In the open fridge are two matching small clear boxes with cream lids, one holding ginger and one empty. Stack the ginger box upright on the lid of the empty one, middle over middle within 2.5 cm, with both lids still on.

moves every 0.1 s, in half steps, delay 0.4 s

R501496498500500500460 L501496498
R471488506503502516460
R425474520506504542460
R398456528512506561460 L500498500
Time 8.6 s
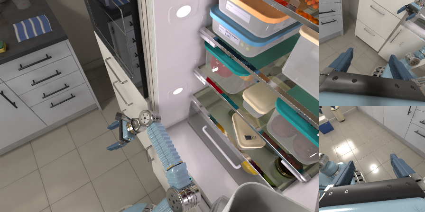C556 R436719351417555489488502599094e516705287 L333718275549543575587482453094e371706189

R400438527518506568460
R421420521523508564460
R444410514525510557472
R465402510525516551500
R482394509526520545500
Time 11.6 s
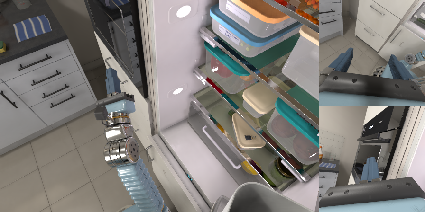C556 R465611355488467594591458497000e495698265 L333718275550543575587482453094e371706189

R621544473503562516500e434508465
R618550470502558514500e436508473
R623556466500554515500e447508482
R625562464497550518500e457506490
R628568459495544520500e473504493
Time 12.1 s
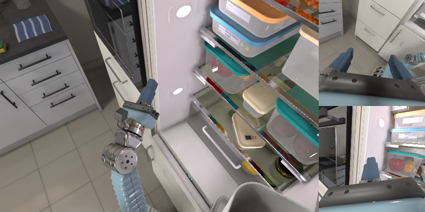C556 R495619349543475587583472451000e482699255 L333718275550543575587482453094e371706189

R624574455494538523500e486504494
R623582451493534525500e496504493
R618584449494530529500e502502491
R608588448496526530500e503502489
R599592448501524531500e502504487
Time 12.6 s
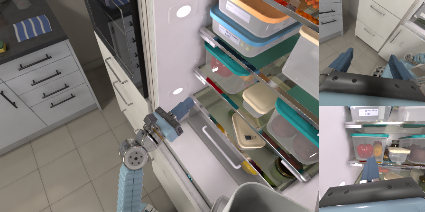C556 R524633341577484562559480422000e471701250 L333718275550543575587482453094e371706189

R587596450503522530500e498506486
R577598450505520530500e492504488
R566600456505520526500e486506489
R554590463506518521500e486504494
R531554478503512512500
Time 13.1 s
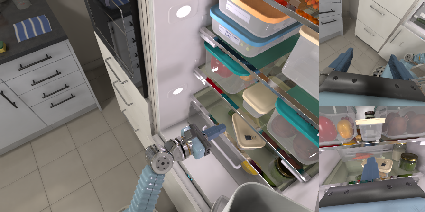C556 R550655328590505543543490411000e470702247 L333718275550543575587482453094e371706189

hold
hold
hold
hold
hold
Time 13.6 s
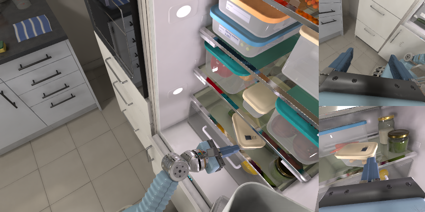C556 R562674320593518532532500405000e468703245 L333718275550543575587482453094e371706189

R502498501
R504496501
hold
R502498499
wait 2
R516516485501498502500
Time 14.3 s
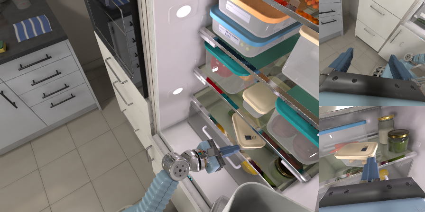C556 R562674320593519531532500405000e468703245 L333718275550543575587482453094e371706189

R534530475
R553530480501496502500
R556516500500496500500
R534504517500494500500
R504500528500494500500
R481498541500490500500
R471498552500488500500
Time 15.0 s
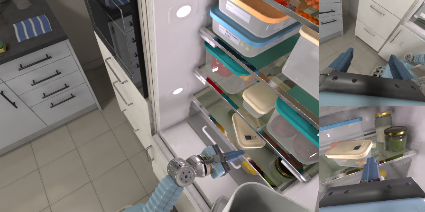C556 R568678317592519533533500406000e470704242 L333718275550543575587482453094e371706189

R469498559500486500500e503496512
R471498558500486500500e506496513
R476498559500484500500e512496511
R478498561500484500500
R482500561500484500500
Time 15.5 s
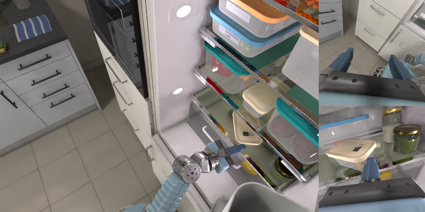C556 R569679325590520539540500408000e474703244 L333718275550543575587482453094e371706189

R485498563500484500500
R492498559500488500500
R496498549500492500500
R493498527
R490498503
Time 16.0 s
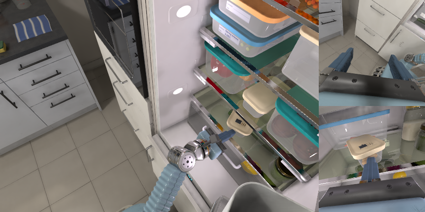C556 R562679340584519550551500414000e477701248 L333718275550543575587482453094e371706189

hold
hold
hold
R503498495500500500540
R504498493501502502540
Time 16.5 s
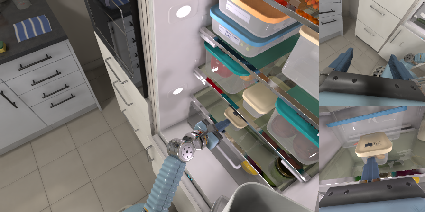C556 R560679349581520555556500417000e480700251 L333718275550543575587482453094e371706189

R504500493501502502540
R505500494501502502540
R506500492500502500540
R508498493500502500540
R520498505500502500532
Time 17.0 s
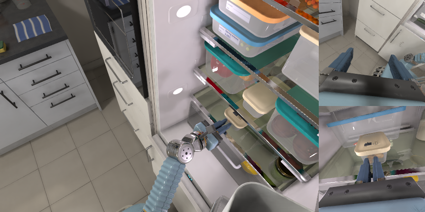C556 R560679348581520555556500417019e480700251 L333718275550543575587482453094e371706189

R532498518
R541500526e518492532
R538500524
R530500518
R522498510
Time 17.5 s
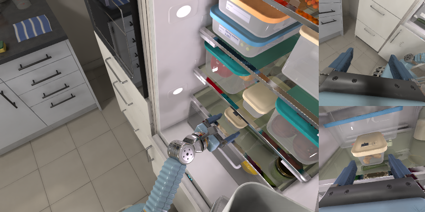C556 R562679347582520553554501416091e480700251 L333718275550543575587482453094e371706189

R512498505
hold
hold
hold
hold
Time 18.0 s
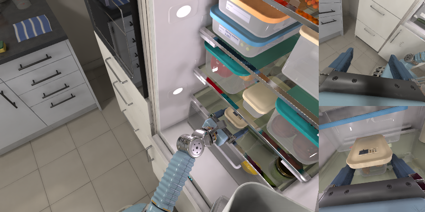C556 R570680352582520553554501416094e485699257 L333718275550543575587482453094e371706189

hold
hold
R499496498
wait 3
R502498499500500500494
hold
R502500499500500500494
hold
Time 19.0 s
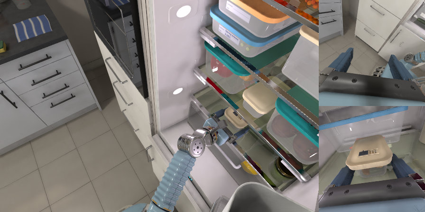C556 R570679352582520553554500416094e485699257 L333718275550543575587482453094e371706189

R502498499500500500494
hold
R502498499500500500494
hold
hold
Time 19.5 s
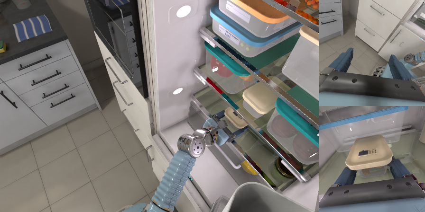C556 R570680352582520553554500416077e485699257 L333718275550543575587482453094e371706189

hold
R480494487500502500500
R455490474500504500500
R426478461500512500500
R412472455500522500500e433504490
R404464451498524501500e429506494
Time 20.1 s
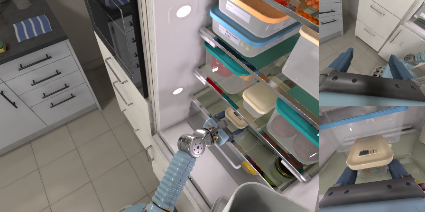C556 R570679352582520553554500416076e485699257 L333718275550543575587482453094e371706189

R405462444498520501500e436510489
R410460441500516500500e449512482
R413456438500514500500e455514480
R424448439e468510482
R441438442501500502500
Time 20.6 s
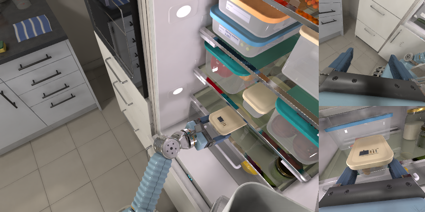C556 R550674342589520541542500409076e472700253 L333718275549543575587482453094e371706189

R475426451501490502500
R508416462500480500500
R526412467500474500500
R529416471501474498500
R520444482501484498500
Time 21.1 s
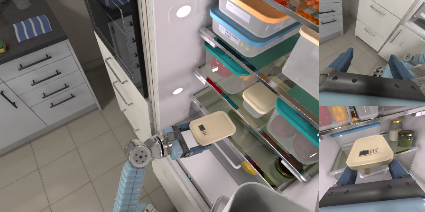C556 R532662327591521536537500407076e463702249 L333718275550543575587482453094e371706189

R510476493
hold
R502498499
hold
R502494499 L502494499
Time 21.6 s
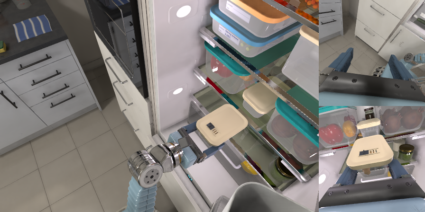C556 R536645321583521551552500415076e477700250 L333718275550543575587482453094e371706189

R502484499e494486502 L502482499e500486500
R502468499e494470502 L502466499e500470500
R502452499e497456503 L502452499e500456500
R502442499e503450512 L502442499e499454502
R502446501e502452508 L502444499e499454502
R502448499e501454504 L502448501e498454501
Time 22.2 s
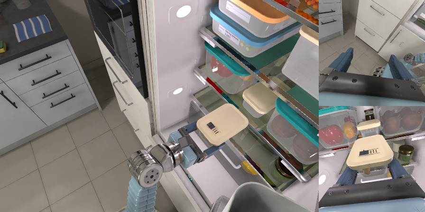C556 R536644321584520551552500415076e477700250 L333717275550543575587482453094e371705189

R502452499e499454498 L500452500e500454500
R502450499e500454500 L500450500e500454500
R502452501e500454500 L502452499e500454500
R502456499e499456498 L502454499e500454500
R502456499e499456496 L502456499e500456500
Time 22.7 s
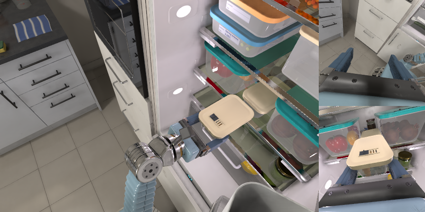C556 R536633321584520551552500415076e478688252 L333706275550543575587482453094e371694190

R502460499e498458492 L502458499e499456498
R502470499e496462485 L502470499e501460496
R502484499 L502484499
hold
hold
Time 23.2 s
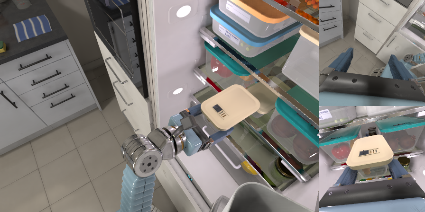C556 R536620321584520551552500415076e477677252 L333694275550543575587482453094e371683190

hold
hold
R519508509
R535516519501500502500
R552516529
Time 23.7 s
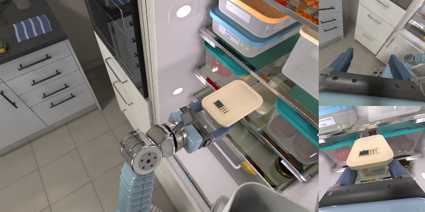C556 R536617321584520551552500415076e477672250 L333690275549543575587482453094e371678189

R558506535
R563500538
R564498540e529492535
R566498539e528492538
R566498539e531494541
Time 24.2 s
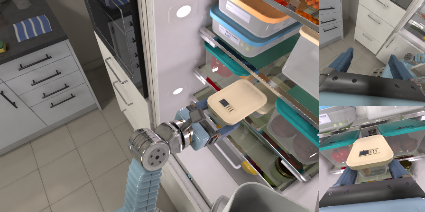C556 R541619324583521551552500415076e480672251 L333690275550543575587482453094e371678189

R566498539e536498544
R563498538
R556498534
R546500528
R535502519
